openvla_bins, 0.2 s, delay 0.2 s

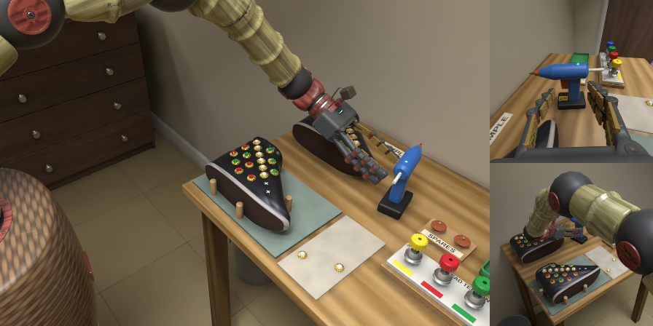R 312 3 936, 71 69 -14, -61 50 -62, 72. Camera 694, 0 -78 -63

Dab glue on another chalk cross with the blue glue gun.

138 138 126 128 127 128 83
